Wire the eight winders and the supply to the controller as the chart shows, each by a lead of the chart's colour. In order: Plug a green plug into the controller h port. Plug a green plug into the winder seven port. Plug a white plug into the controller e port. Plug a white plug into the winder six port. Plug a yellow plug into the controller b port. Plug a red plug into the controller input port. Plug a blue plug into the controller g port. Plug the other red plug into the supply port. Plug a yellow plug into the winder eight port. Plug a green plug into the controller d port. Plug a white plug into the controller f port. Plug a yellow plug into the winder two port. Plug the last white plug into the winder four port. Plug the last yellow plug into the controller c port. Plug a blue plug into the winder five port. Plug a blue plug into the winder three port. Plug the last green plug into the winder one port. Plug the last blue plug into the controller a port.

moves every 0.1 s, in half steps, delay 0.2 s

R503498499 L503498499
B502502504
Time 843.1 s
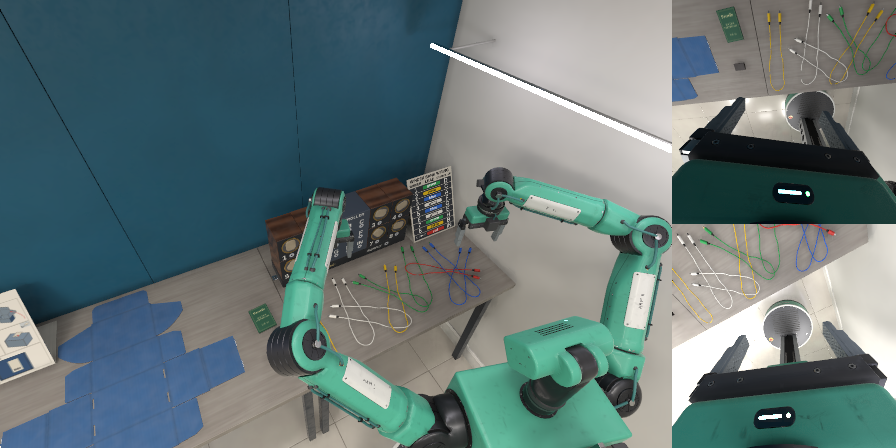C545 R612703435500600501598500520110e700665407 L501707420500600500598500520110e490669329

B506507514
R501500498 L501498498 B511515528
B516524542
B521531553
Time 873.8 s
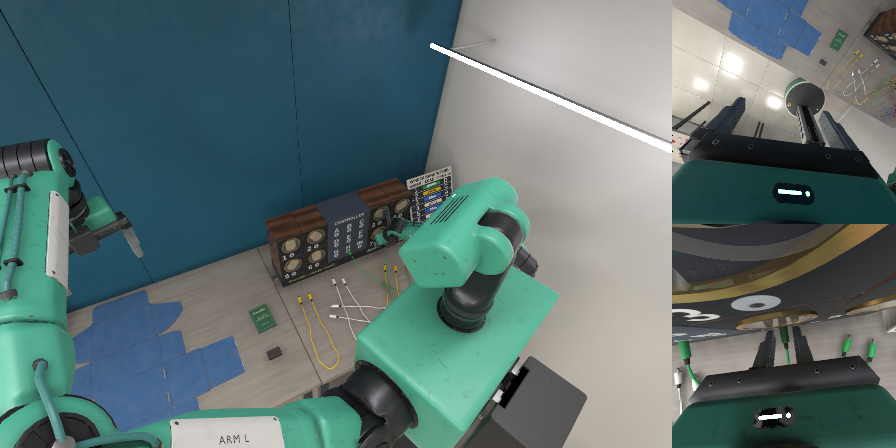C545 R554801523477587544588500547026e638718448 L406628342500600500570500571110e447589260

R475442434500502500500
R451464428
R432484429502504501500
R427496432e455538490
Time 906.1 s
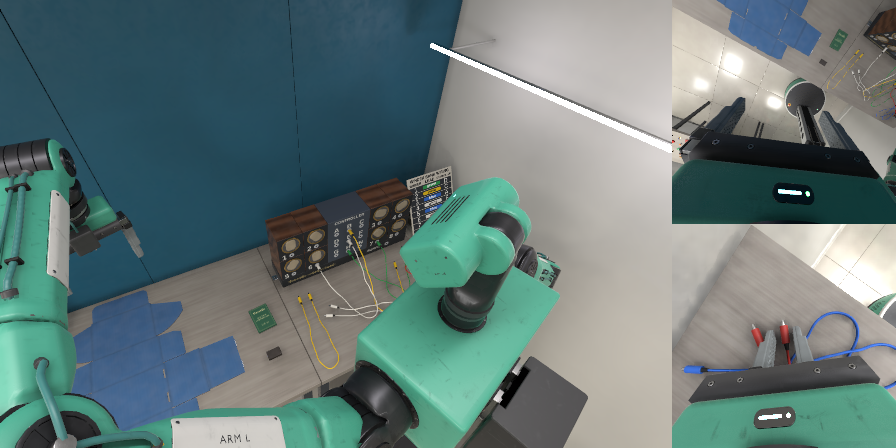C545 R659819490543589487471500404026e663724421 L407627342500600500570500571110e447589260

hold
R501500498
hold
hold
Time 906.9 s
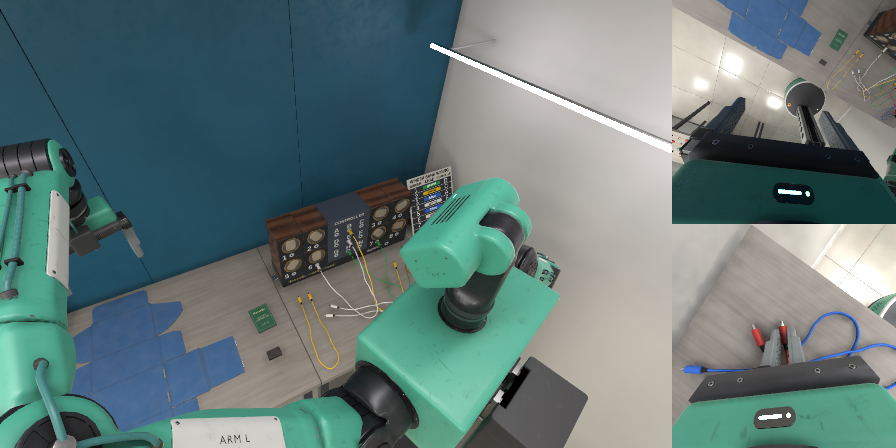C545 R659819490543589487471500404011e663724421 L406627342500600500570500571110e447589260

R501476498
R499448497500496500500
R491420497500488500500
R479406493498478499500
R453410490498472499500e537452504
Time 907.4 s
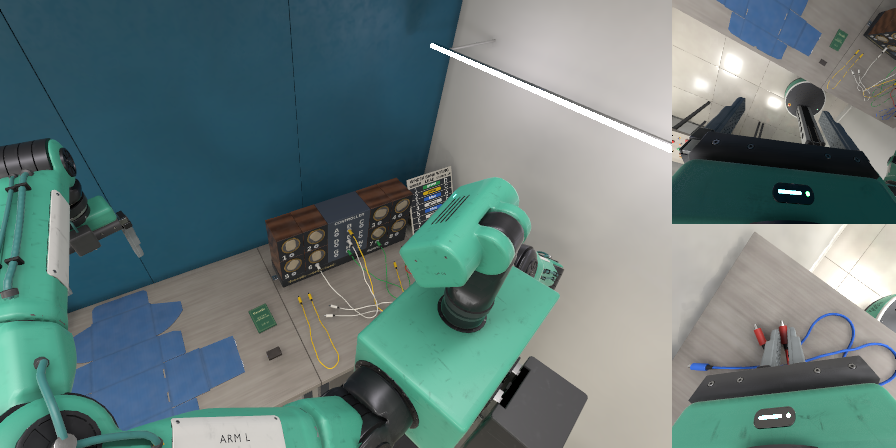C545 R659813490544589488473500404011e668719420 L406627342500600499570500571110e447589260

R429428485499468497500e521464512
R411448481499464497500e505480515
R401458480498460499500e496490518
R401464480500458500500e491494520
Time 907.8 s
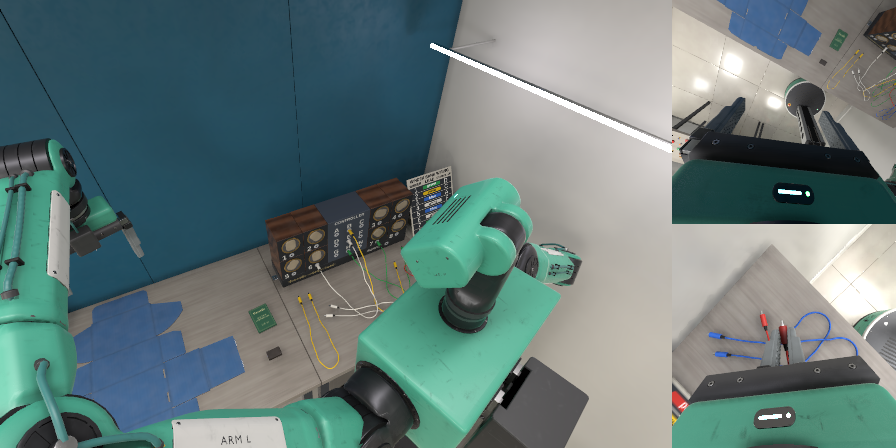C545 R648796488546589497494500400011e674711421 L407627342500600500570500571110e447589260

R400468477500456500500e487496525
R400466477501454498500
R399464479501450498500
R397466480501448498500
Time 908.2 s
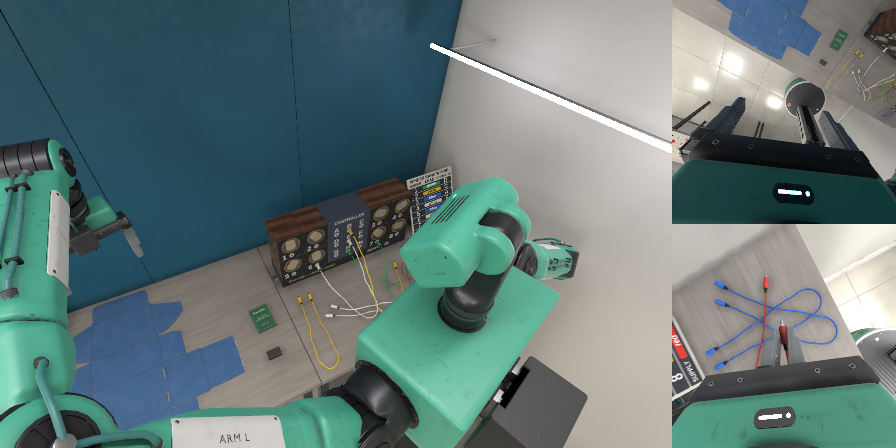C545 R627789485546588512525500403011e672710426 L406627342500600499570500571110e447589260

R396466482500448500500
R397466485500448500500
R396464489500446500500
R396466495503446499500
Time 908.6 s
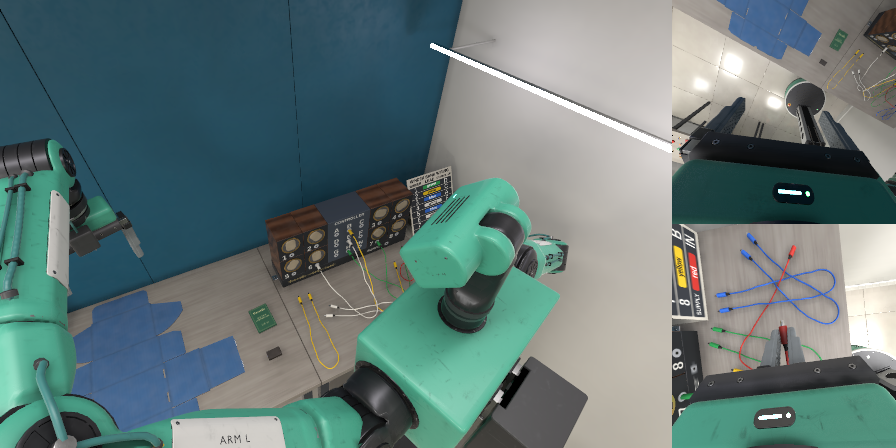C545 R605782482539587528558500419011e666712431 L406627342500600500570500571110e447589260

R393464502503444499500e454512535
R393464509502444501500e451510536
R394464518502444501500e452508534
R395466526502446501500
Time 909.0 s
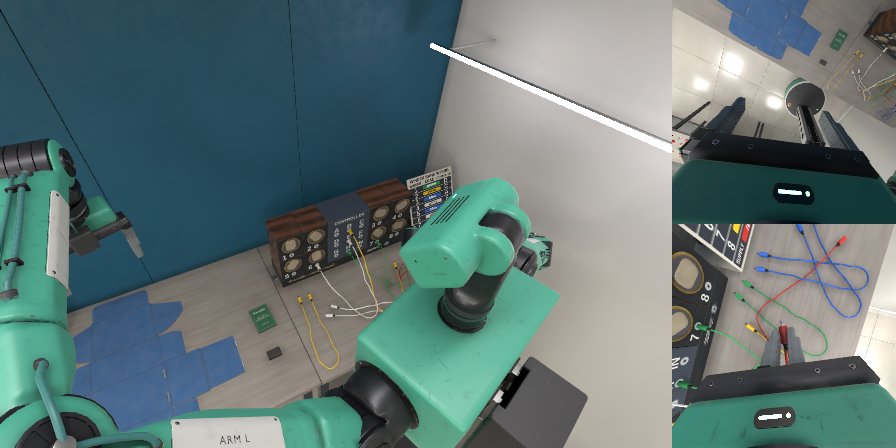C545 R583775482527586543585500448011e657715438 L406627342500600500570500571110e447589260

R398464536502448501500
R401466539502450501500
R402472542501450503500
R409500542501452503500
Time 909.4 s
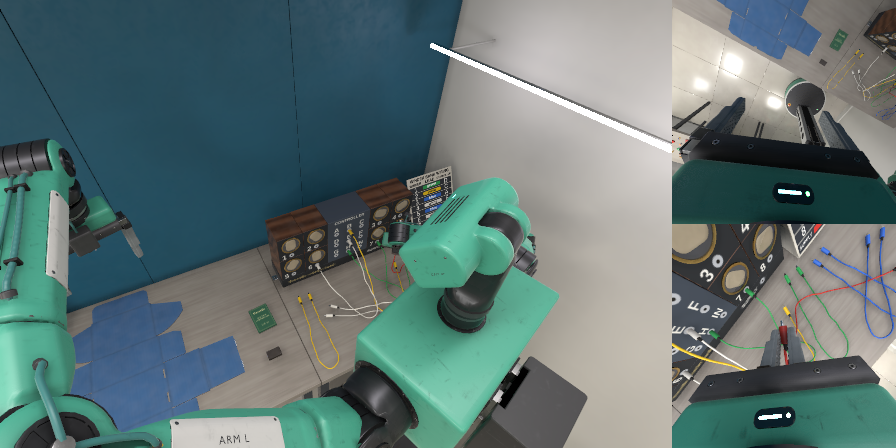C545 R561767489509586551599500484011e647717445 L406627342500600500570500571110e447589260

R421532538502454501500
R448570528502456501500e477510505
R475592517501460503500e495508496
R492606510501464503500e502512488
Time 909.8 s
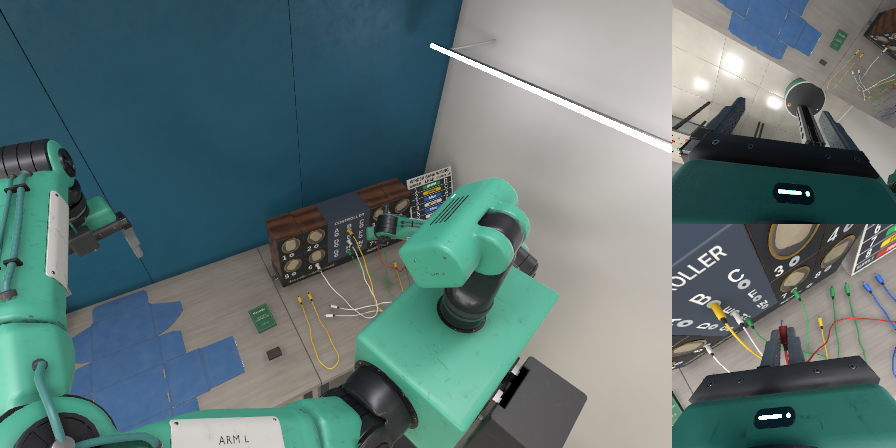C545 R543770498491585552598499517011e639719448 L406627342500600500570500571110e447589260

R495606507501468503500e495518485
R493596513501476503500
R491582518499482502500
R489552524
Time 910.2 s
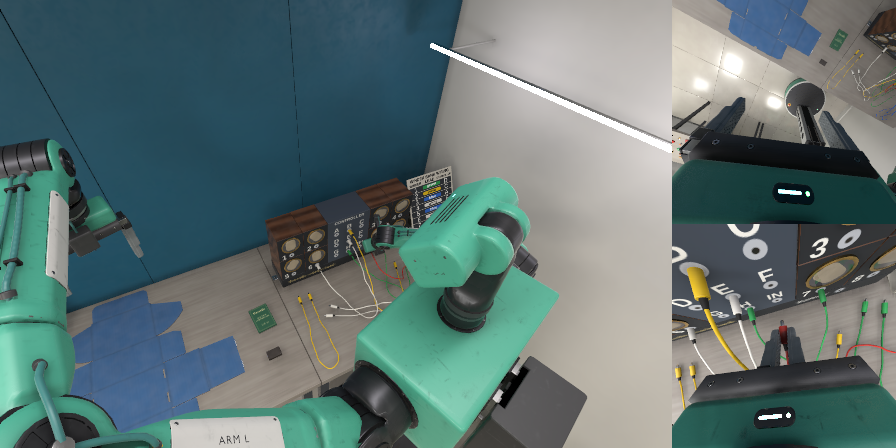C545 R540791501478585549591500541011e638722446 L407627342500600500570500571110e447589260

R489524524
R493504514500500500500
hold
hold
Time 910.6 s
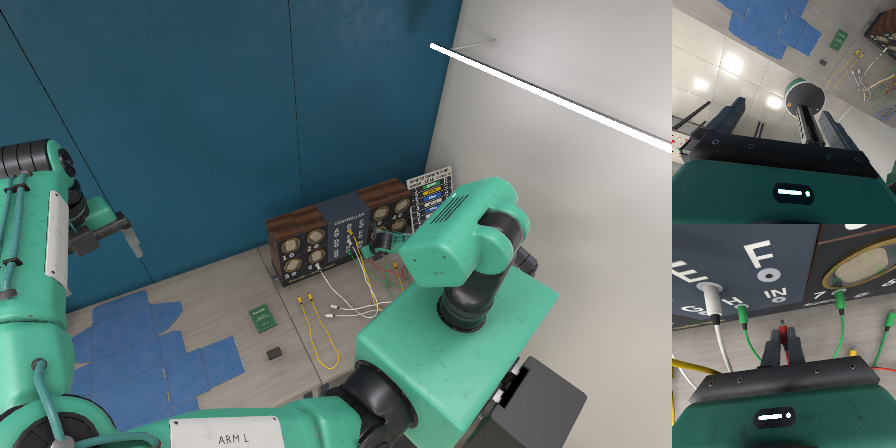C545 R537800506475585547588500547011e633724446 L406628342500600500570500571110e447589260

hold
hold
hold
hold
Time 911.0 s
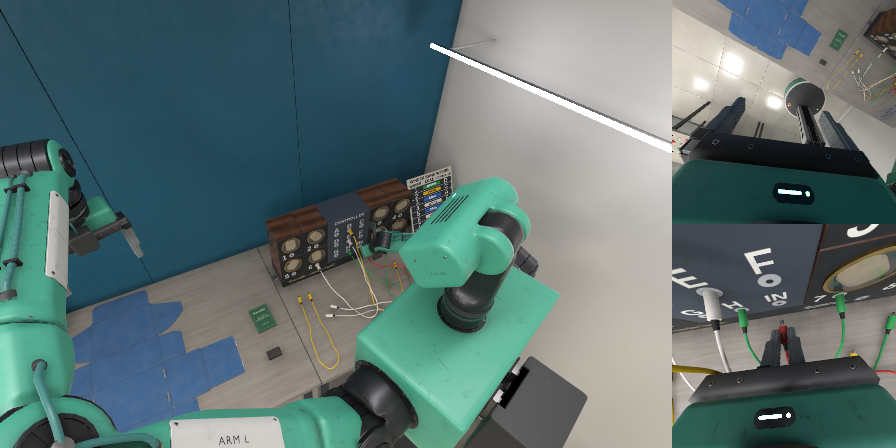C545 R537800506475585547588500547011e633724446 L406627342500600500570500571110e447589260

R503498499
hold
hold
hold
R494498511502500501500
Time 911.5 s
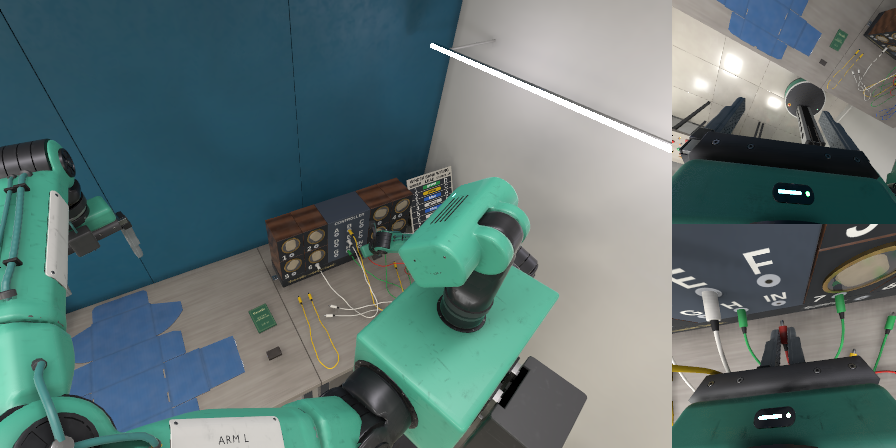C545 R537800506475585547588500547011e633724446 L406627342500600500570500571110e447589260

R488498521502498501500
R486498523
R487498519
R490498516
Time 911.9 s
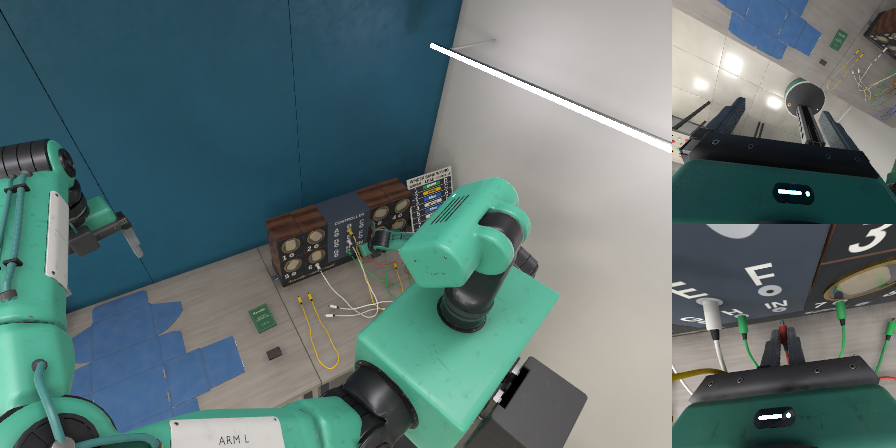C545 R535800509474584548588500548011e631724446 L406627342500600500570500571110e447589260

R493496514
R493496513
R493496514
R492496516
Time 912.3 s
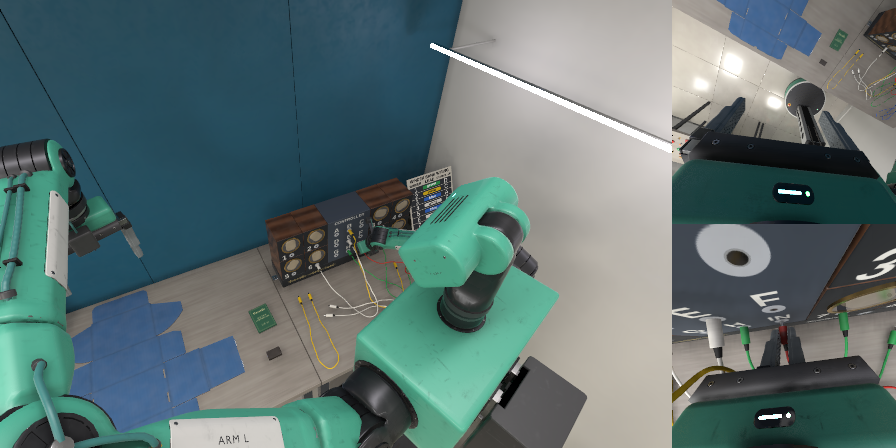C545 R534800512475584547588500548011e628725447 L406627342500600500570500571110e447589260

R491496518
R491496518
hold
R497496508
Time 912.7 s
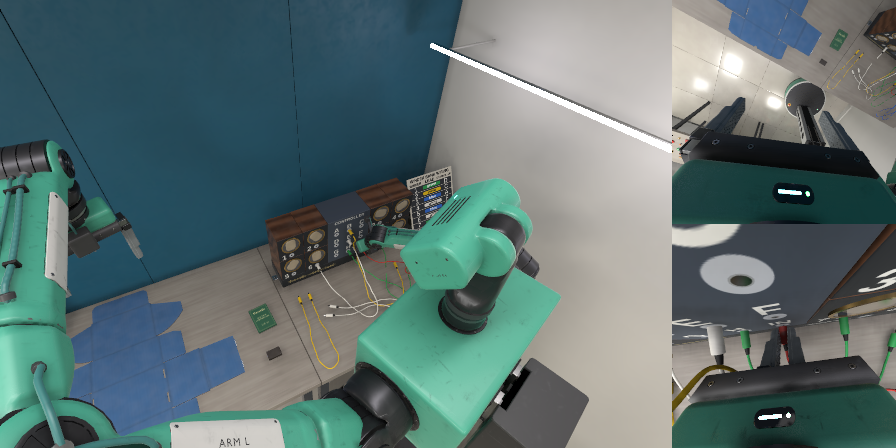C545 R533800513475585546588500548011e626725448 L406627342500600500570500571110e447589260

R501496503
R503498499
R503496497
hold
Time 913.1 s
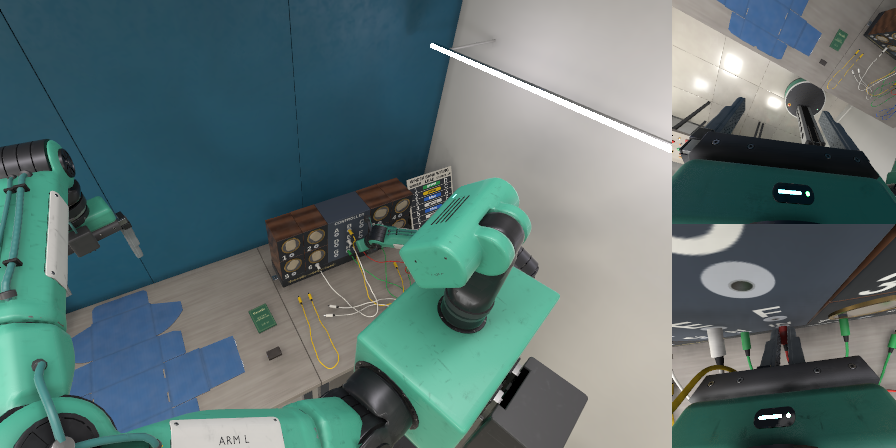C545 R533800513475585547588500548011e627725448 L406628342500600500570500571110e447589260

hold
hold
hold
R503496497502500501515
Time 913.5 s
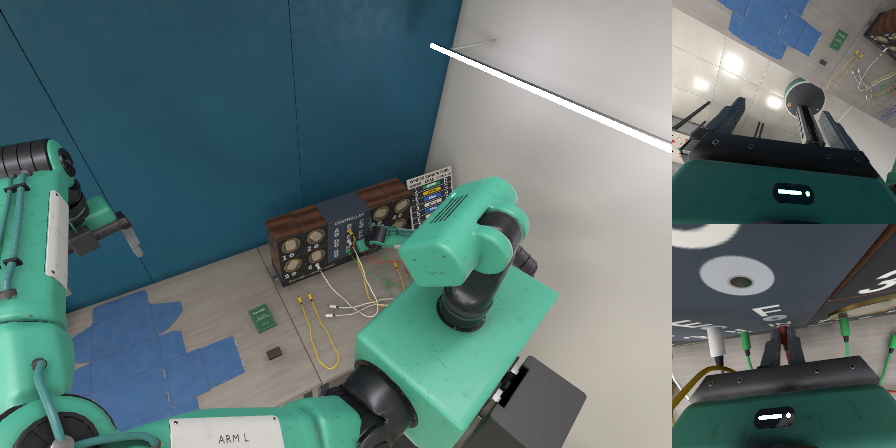C545 R533800513474584547588500548011e627725447 L406627342500600500570500571110e447589260

hold
hold
hold
R502488494
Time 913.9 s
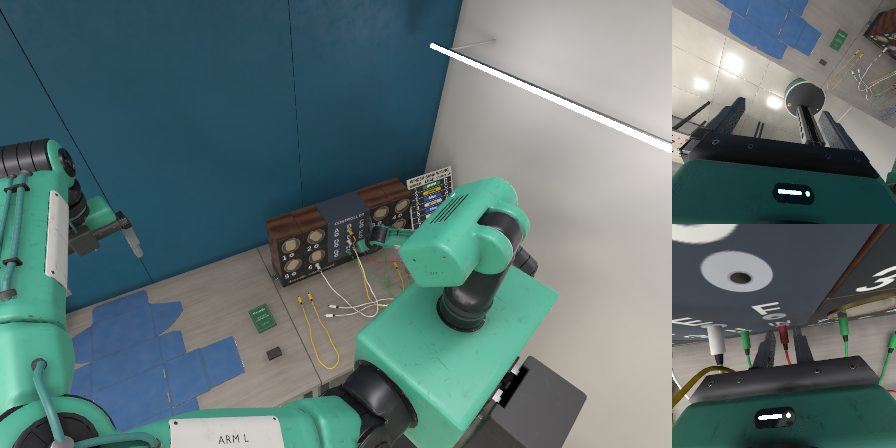C545 R533800513474584548588500548026e628725447 L406627342500600500570500571110e447589260

R507468487
R513440481e529474514
R516416472e540462518
R518402468498500499500
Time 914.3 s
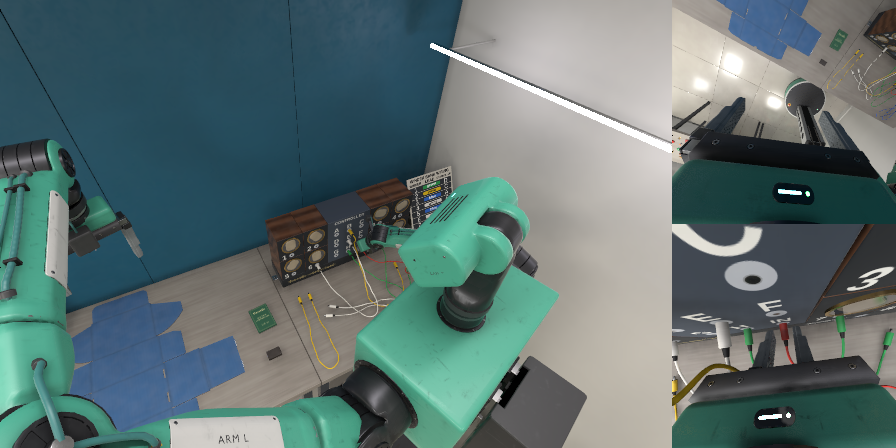C545 R535794511474584548588500548026e631722448 L406628342500600500570500571110e447589260

R518396466
R522400468
R530402470498498499500
R548428483
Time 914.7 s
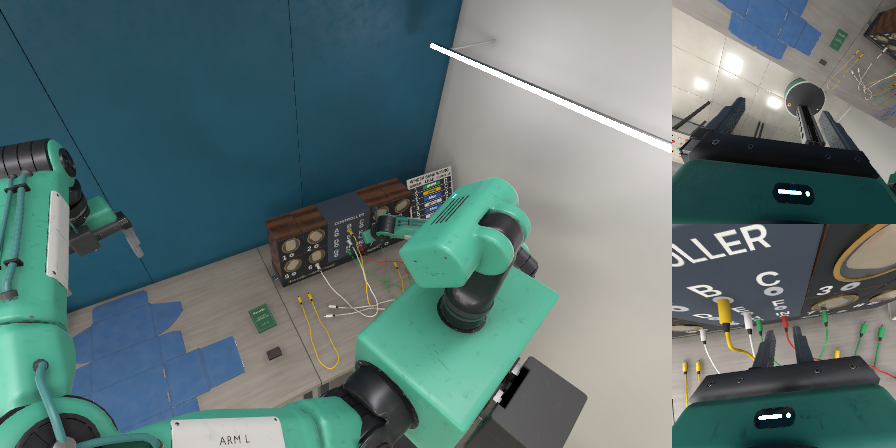C545 R538774505474584548588500548026e641713451 L406627342500600500570500571110e447589260

R572470506498498499500
R587510524
R592534535498498499500
R587546537496498499500
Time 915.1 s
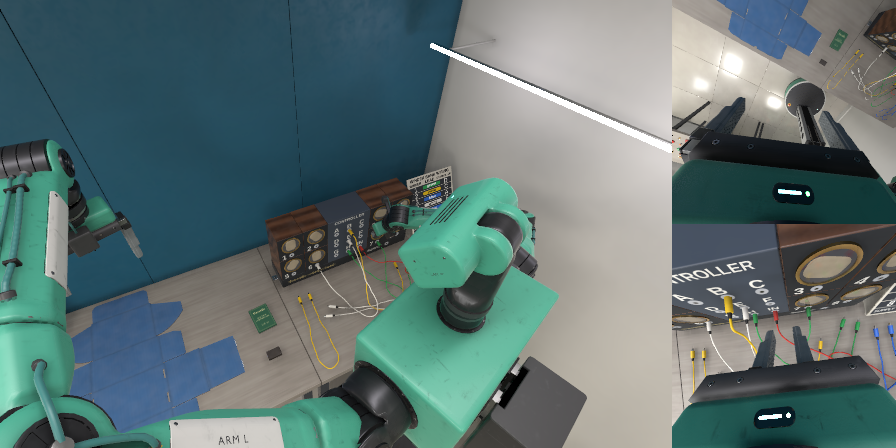C545 R551766505474585547587500549026e653701452 L406627342500600500570500571110e447589260

R586550539
R584550538498498499500
R587548537
R585546536
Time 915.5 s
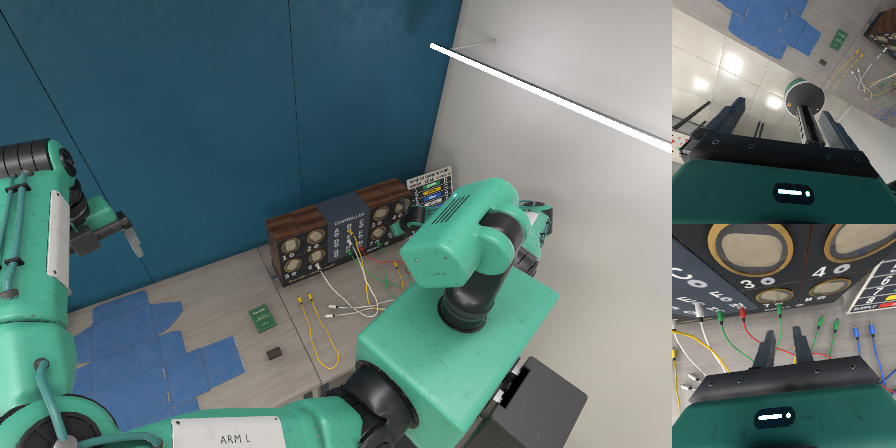C545 R569777513474586544586500550026e661693450 L406627342500600500570500571110e447589260

R585548536498500499500
R587548537499498497500
R584546538
R584550538
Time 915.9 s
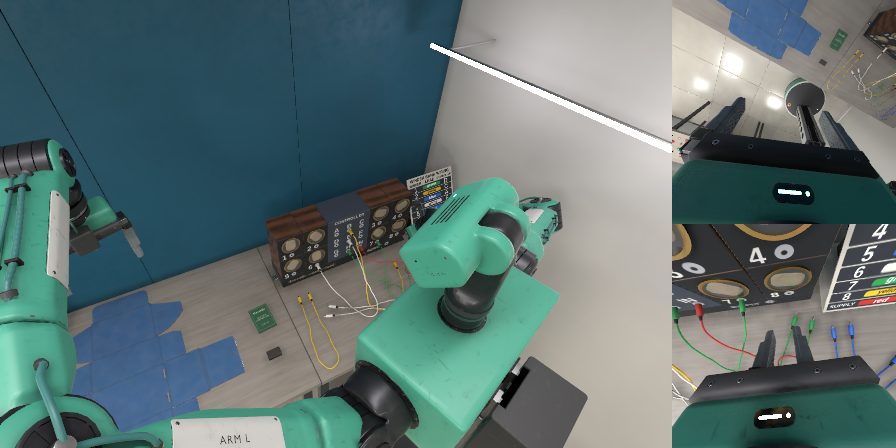C545 R587787521474586543586500551026e664689449 L407627342500600500570500571110e447589260

R585550536498500499500
R575552533e489512502
R561556526500498500500
R539554516
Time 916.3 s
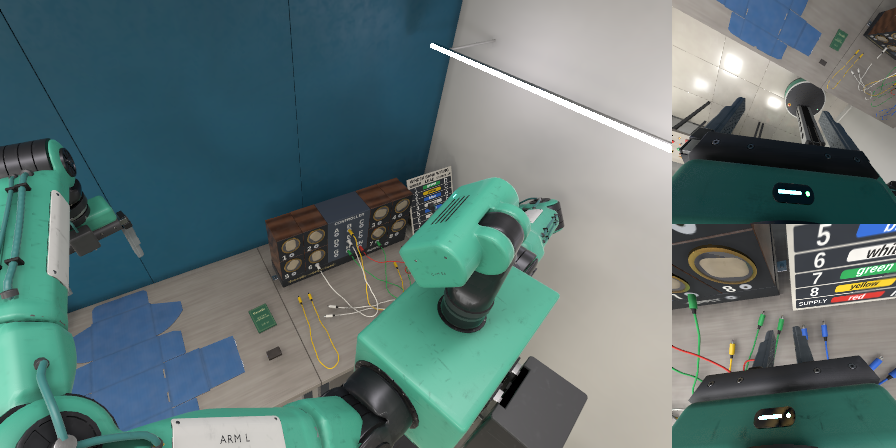C545 R604798528474587542586500551026e663690449 L407627342500600500570500571110e447589260

R519542507
R506526500
hold
hold
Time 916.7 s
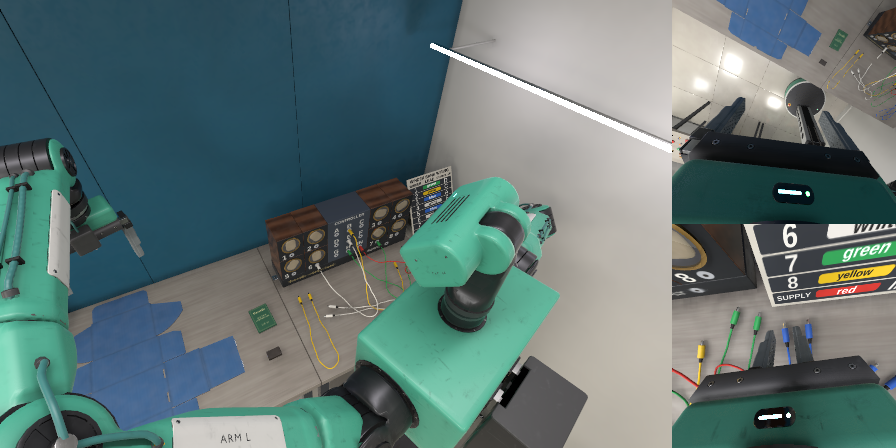C545 R609808531473587542585501552026e660697449 L407627342500600500570500571110e447589260

R501496498
hold
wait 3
R499496497
hold
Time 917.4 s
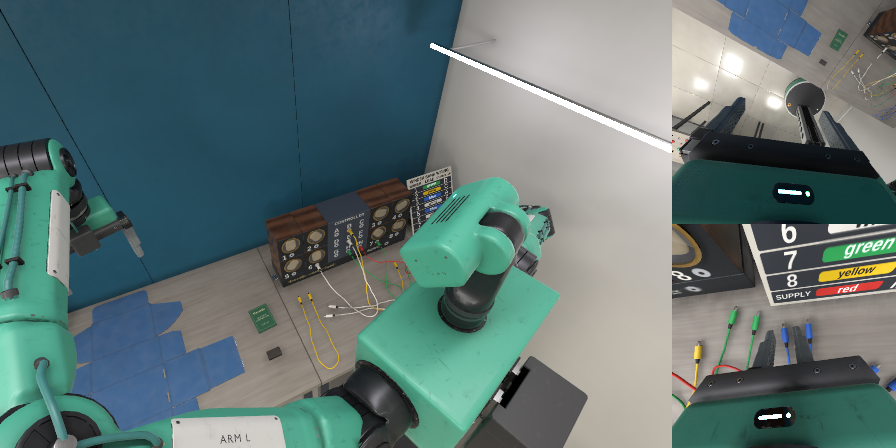C545 R609808531474587542585500552026e660697449 L407627342500600500570500571110e447589260

R499496497
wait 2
R501512496
R501528496500502500500
R499540496
R499540497
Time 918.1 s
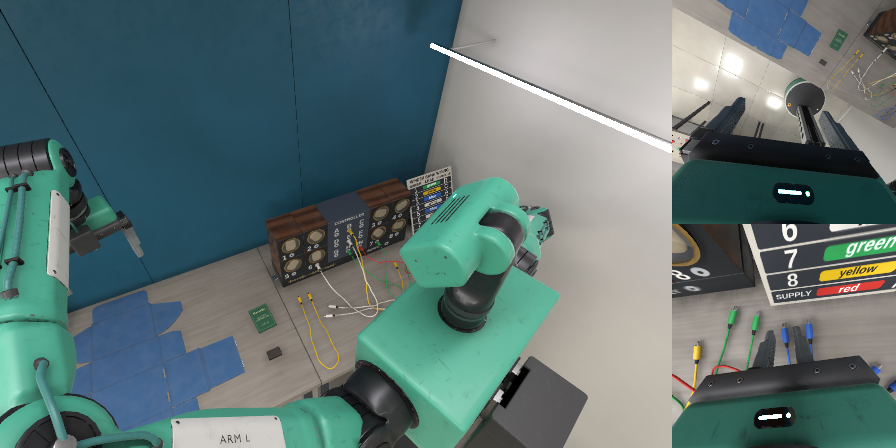C545 R609811530474587542585500552026e658699448 L407627342500600500570500571110e447589260

R501532498
R503520499
hold
R501500496
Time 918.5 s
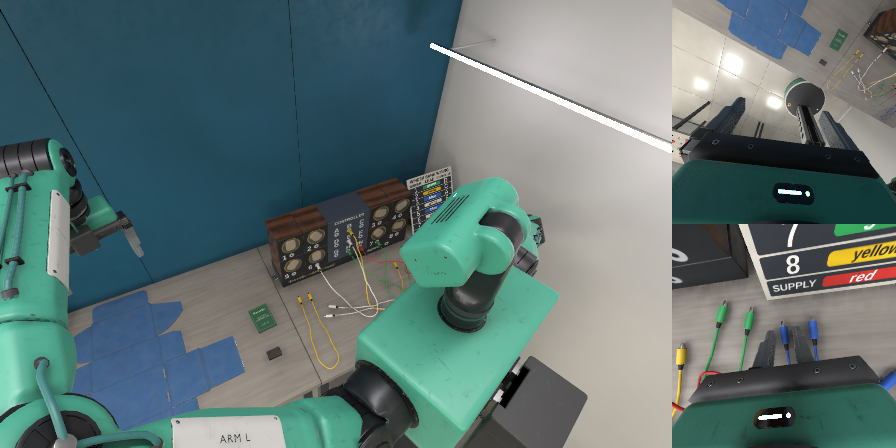C545 R609818530474587542586500552026e655706447 L406627342500600500570500571110e447589260

hold
hold
R499500497501500498474
hold
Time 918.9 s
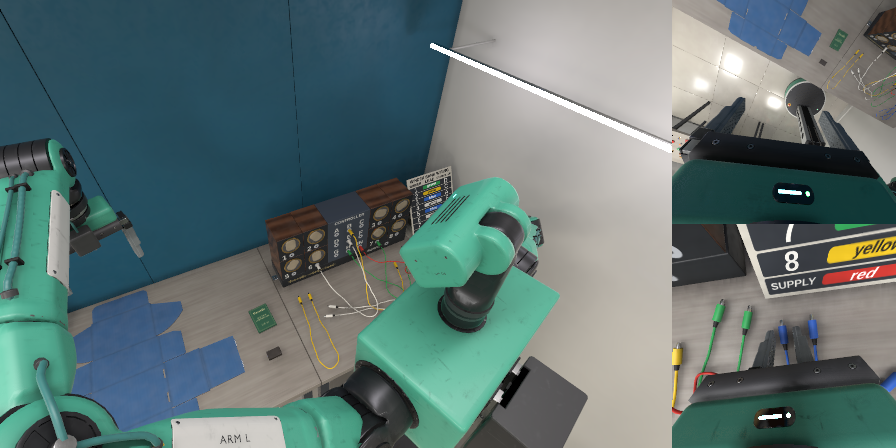C545 R609818530474587542586500552026e655706447 L407627342500600500570500571110e447589260

R499500497
R501498498
hold
hold
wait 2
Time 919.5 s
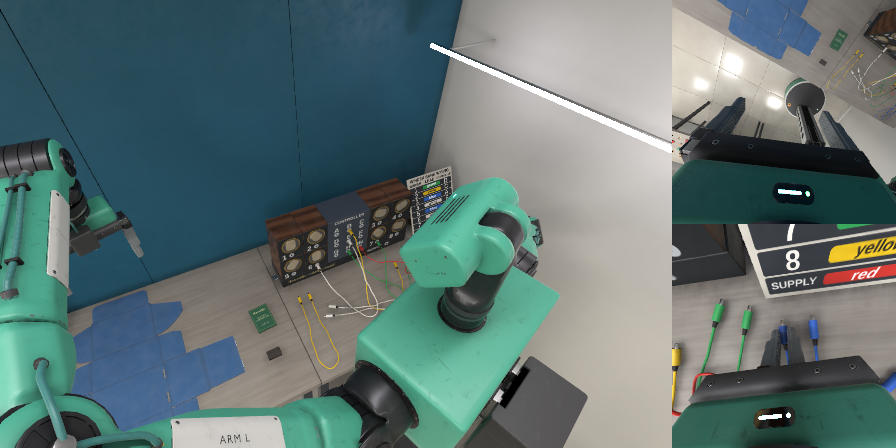C545 R609819530475587542586500552011e654706447 L407627342500600500570500571110e447589260

R501472498
R501444498
R497414497
R489400490
R471394481
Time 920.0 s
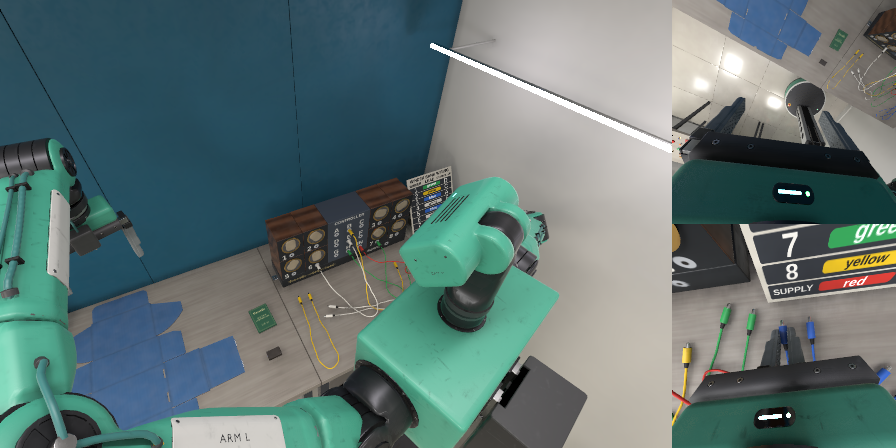C545 R609810530475587543586499551011e659698448 L407627342500600499570500571110e447589260

R447408469
R426426459499502502500
R415440453
R411448452
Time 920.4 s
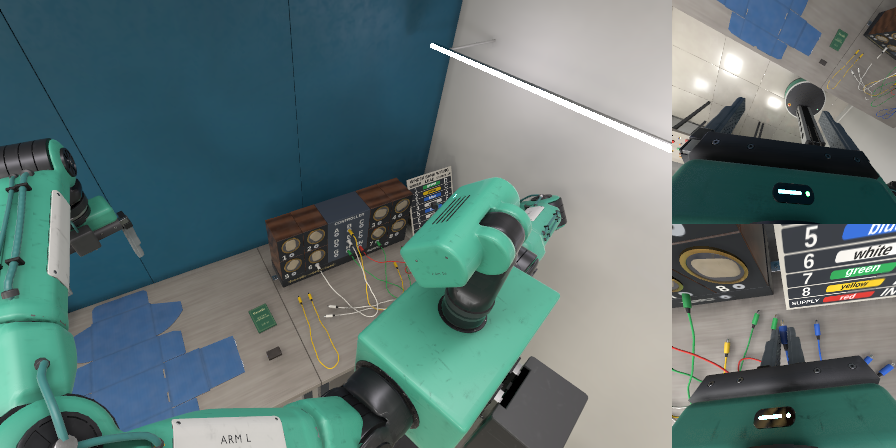C545 R599791525475587543586500551011e665685450 L407627342500600500570500571110e447589260

R411450452500500500500
R410452449
R410452449
R408452448
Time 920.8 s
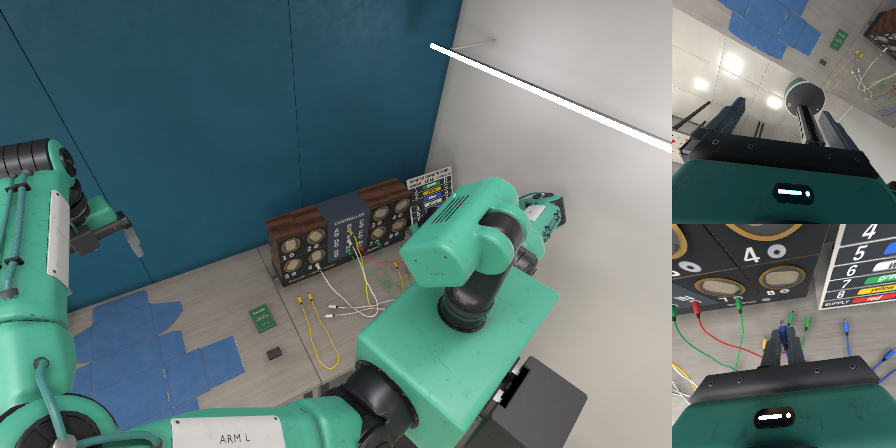C545 R580781516475587543586500550011e664686450 L406627342500600499570500571110e447589260

R410450449500502500500
R410452449e462542510
R410452449
R411452452
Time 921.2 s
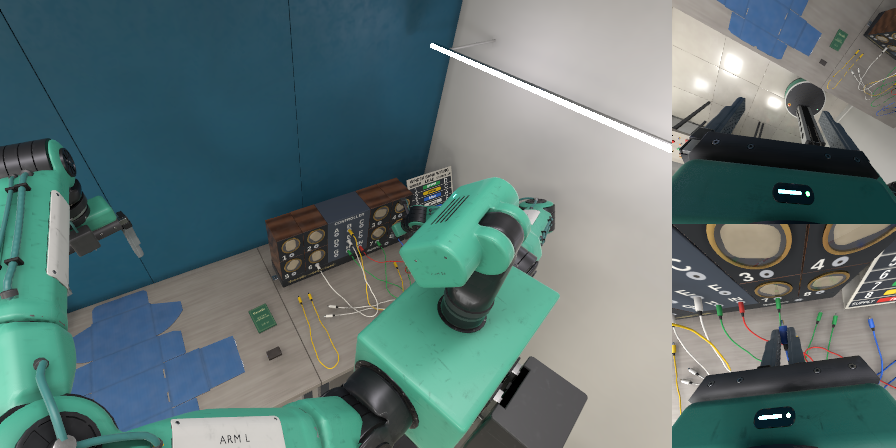C545 R561771506476587543587500549011e658694451 L406627342500600500570500571110e447589260

R410452449498500499500
R410452449
R411452452500502500500
R410452449
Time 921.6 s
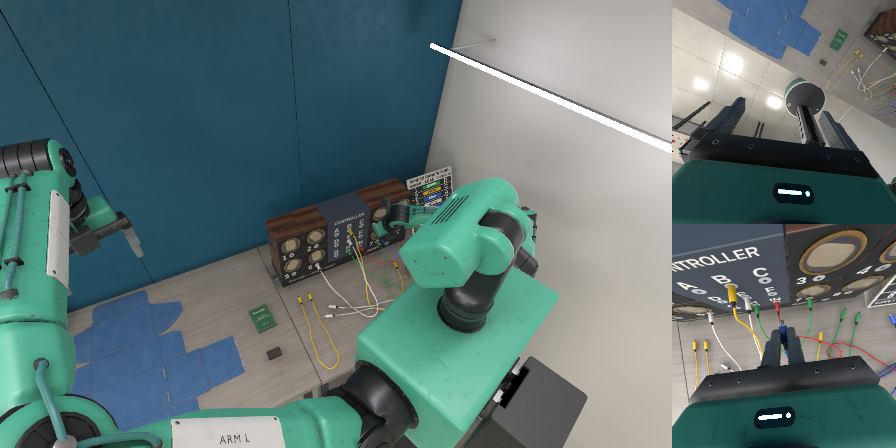C545 R542761496476587542587500549011e647704454 L406627342500600500570500571110e447589260

R411456452
R412480454e409542506
R419512461500502500500e414544497
R445558476e441542486
